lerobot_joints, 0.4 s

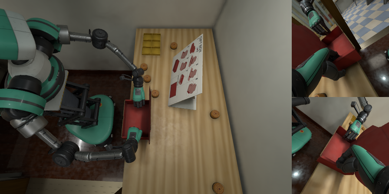R joints 42 37 -13 78 77 -99 -75, 520 -291 858, 1 0 -100, 8 100 0, 0, tips 14 39 125, 21 48 125, 4 48 124, -13 47 122, -28 49 109. L joints 75 18 -84 64 109 -53 -61, 534 -58 804, -1 -12 -99, 3 99 -12, 27, tips 15 -26 124, 21 -68 126, 4 -68 125, -12 -68 122, -27 -70 109. Torso joints 240. Base. Camera 622 -431 1758, -3 40 -92, 100 -1 -3
{"right_j1.pos": 41.9, "right_j2.pos": 37.4, "right_j3.pos": -13.1, "right_j4.pos": 77.7, "right_j5.pos": 77.1, "right_j6.pos": -98.5, "right_j7.pos": -74.6, "right_grip.pos": 0, "right_thumb_x.pos": 13.9, "right_thumb_y.pos": 39.4, "right_thumb_z.pos": 124.6, "right_index_x.pos": 21.1, "right_index_y.pos": 47.7, "right_index_z.pos": 124.8, "right_middle_x.pos": 4.4, "right_middle_y.pos": 48.4, "right_middle_z.pos": 124.0, "right_ring_x.pos": -12.7, "right_ring_y.pos": 46.8, "right_ring_z.pos": 121.7, "right_little_x.pos": -28.1, "right_little_y.pos": 48.8, "right_little_z.pos": 109.5, "left_j1.pos": 74.8, "left_j2.pos": 17.8, "left_j3.pos": -83.5, "left_j4.pos": 64.1, "left_j5.pos": 108.8, "left_j6.pos": -52.9, "left_j7.pos": -61.0, "left_grip.pos": 28, "left_thumb_x.pos": 14.9, "left_thumb_y.pos": -25.6, "left_thumb_z.pos": 124.0, "left_index_x.pos": 21.2, "left_index_y.pos": -67.7, "left_index_z.pos": 125.5, "left_middle_x.pos": 3.8, "left_middle_y.pos": -67.9, "left_middle_z.pos": 125.4, "left_ring_x.pos": -12.0, "left_ring_y.pos": -68.4, "left_ring_z.pos": 121.7, "left_little_x.pos": -27.4, "left_little_y.pos": -70.2, "left_little_z.pos": 108.8, "t1.pos": 240.4, "forward.pos": 0.0, "left.pos": 0.0, "turn_left.pos": 0.0}

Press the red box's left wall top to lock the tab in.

{"right_j1.pos": 41.8, "right_j2.pos": 37.2, "right_j3.pos": -13.4, "right_j4.pos": 76.9, "right_j5.pos": 76.9, "right_j6.pos": -98.3, "right_j7.pos": -75.1, "right_grip.pos": 0, "right_thumb_x.pos": 15.7, "right_thumb_y.pos": 47.7, "right_thumb_z.pos": 122.1, "right_index_x.pos": 20.4, "right_index_y.pos": 44.7, "right_index_z.pos": 123.1, "right_middle_x.pos": 4.5, "right_middle_y.pos": 48.1, "right_middle_z.pos": 124.3, "right_ring_x.pos": -12.6, "right_ring_y.pos": 46.4, "right_ring_z.pos": 121.5, "right_little_x.pos": -28.0, "right_little_y.pos": 48.7, "right_little_z.pos": 109.5, "left_j1.pos": 82.5, "left_j2.pos": 19.9, "left_j3.pos": -85.3, "left_j4.pos": 72.3, "left_j5.pos": 103.8, "left_j6.pos": -56.3, "left_j7.pos": -46.3, "left_grip.pos": 29, "left_thumb_x.pos": 14.9, "left_thumb_y.pos": -25.5, "left_thumb_z.pos": 124.0, "left_index_x.pos": 21.0, "left_index_y.pos": -67.3, "left_index_z.pos": 125.6, "left_middle_x.pos": 3.8, "left_middle_y.pos": -68.1, "left_middle_z.pos": 125.4, "left_ring_x.pos": -12.0, "left_ring_y.pos": -68.6, "left_ring_z.pos": 121.8, "left_little_x.pos": -27.4, "left_little_y.pos": -70.3, "left_little_z.pos": 108.8, "t1.pos": 240.2, "forward.pos": 0.1, "left.pos": 0.0, "turn_left.pos": 0.0}
